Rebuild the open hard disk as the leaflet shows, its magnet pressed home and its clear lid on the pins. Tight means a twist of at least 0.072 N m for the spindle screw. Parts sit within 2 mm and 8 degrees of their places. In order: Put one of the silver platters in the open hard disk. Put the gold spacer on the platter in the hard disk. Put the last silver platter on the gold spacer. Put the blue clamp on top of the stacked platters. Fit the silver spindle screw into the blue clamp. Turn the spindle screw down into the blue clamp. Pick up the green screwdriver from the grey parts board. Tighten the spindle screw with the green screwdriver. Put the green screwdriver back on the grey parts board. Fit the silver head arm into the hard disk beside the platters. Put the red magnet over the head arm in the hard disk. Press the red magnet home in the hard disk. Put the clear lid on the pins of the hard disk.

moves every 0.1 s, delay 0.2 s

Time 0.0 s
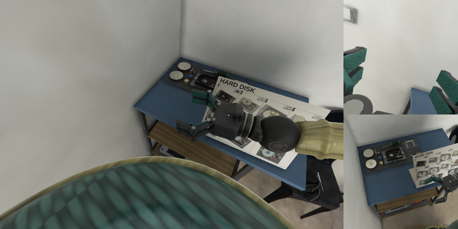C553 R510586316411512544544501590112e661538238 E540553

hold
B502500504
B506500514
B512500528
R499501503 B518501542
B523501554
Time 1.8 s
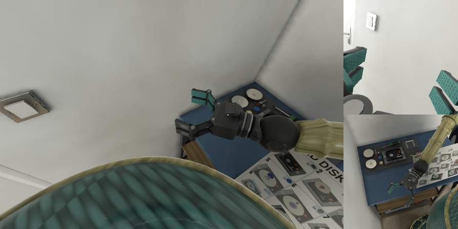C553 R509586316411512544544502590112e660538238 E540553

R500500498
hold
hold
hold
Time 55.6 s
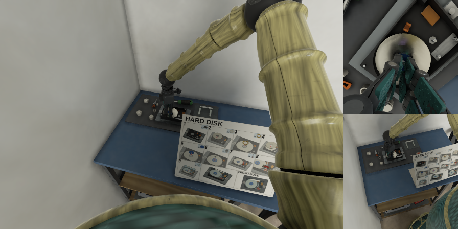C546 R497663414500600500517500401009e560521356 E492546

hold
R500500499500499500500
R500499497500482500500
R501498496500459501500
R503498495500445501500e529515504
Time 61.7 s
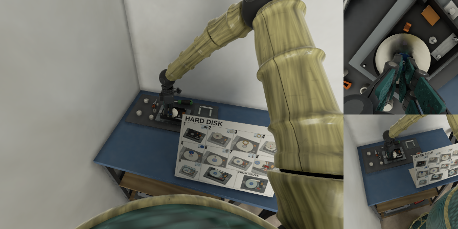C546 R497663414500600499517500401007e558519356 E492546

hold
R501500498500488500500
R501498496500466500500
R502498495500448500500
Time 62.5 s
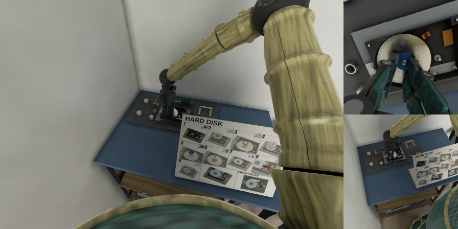C546 R498663412500600499580500441019e571526357 E492546

R506500499500446500500
R505500500500446500500
R505500502500446500500e525524503
R505500503500447500500e523522502
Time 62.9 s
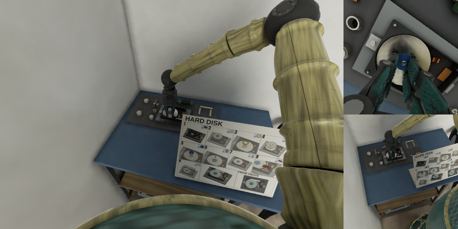C546 R501663412500600499598500519019e582534358 E492546

R505501504500448501500e518518501
R503500504500449501500
R502499504501449500500
R501500505501449500500
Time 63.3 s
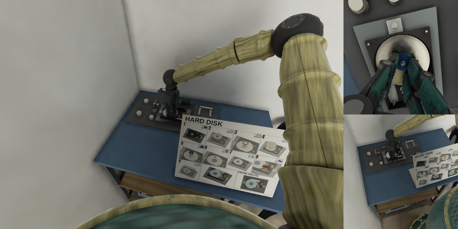C546 R503663413500600499556501583019e589542359 E492546

R500501505500449500500
R499500505500449500500
R498500504500449500500
R498500504500449500500
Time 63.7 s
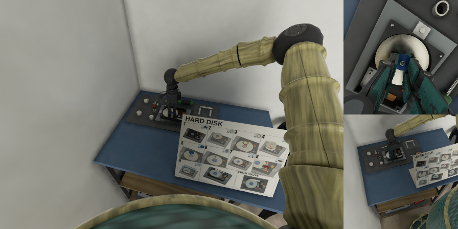C546 R503663415500600500484500599019e593548360 E492546

R497501504500449500500
R496501504501449501500
R495500503501449501500
R495500501500451500500
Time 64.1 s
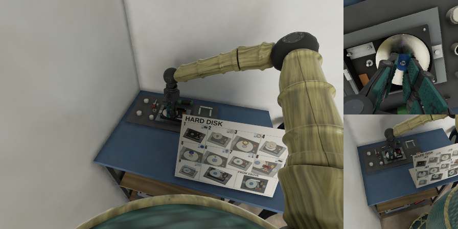C546 R502663417500600499421501561019e594553360 E492546

R495500501500459500500
R496500500500471500480
R498500500500486500500
hold
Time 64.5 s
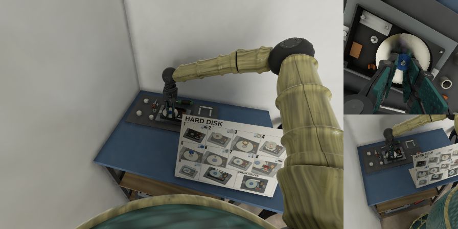C546 R500663418500600499400500500019e594556361 E492546

R500500500
R501500500501510500500e495490500
R503500499500531500500
R505500499500547500500
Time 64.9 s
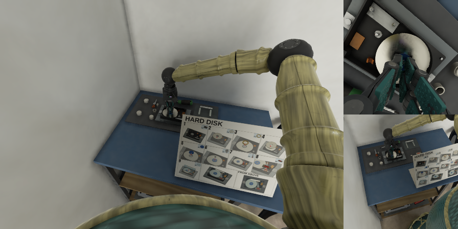C546 R500663418500600499400500495007e593555361 E492546

R505500498499552500500
R504500497499551499500e495485498
R503500496499551499500e494484498
R502500495500551499500e495486498
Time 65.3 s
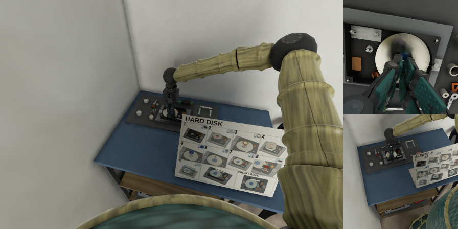C546 R502663417499600500413500549007e593551360 E492546

R501500495500552499500
R500500494499551500500
R499500494499551500500
R498500494499551500500
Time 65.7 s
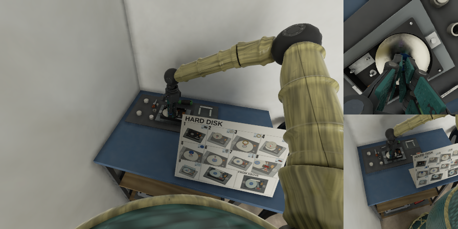C546 R503663415500600500480500598007e590544359 E492546

R497500495499551500500
R495500495499552500500
R495500496500551500500
R494500497500552500500e480482499
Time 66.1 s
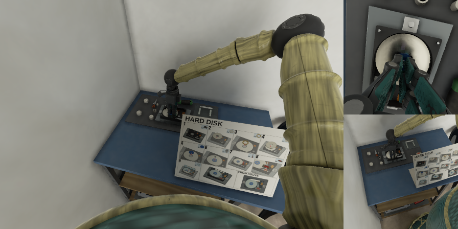C546 R503663413500600500554500584007e586538359 E492546

R493500498499554500500e477481498
R493500499499554500500e476482498
R493500500500553500500e476484498
R493500501500555499500
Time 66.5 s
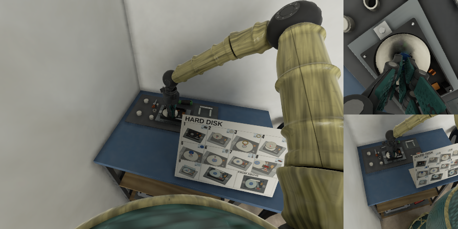C546 R501663412500600499598500522007e577530358 E492546

R493500503500556499500
R494500504500556500500
R496502504500557500500
R497501505500557500500e466484495
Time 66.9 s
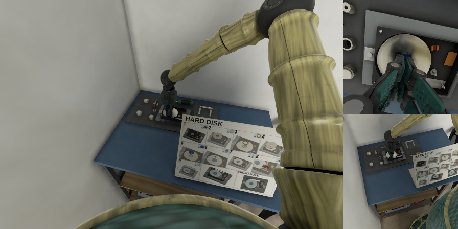C546 R498663412500600500583500444000e566523357 E492546

R497501505500551499500
R498501503500531499500
hold
R501501500500501501500
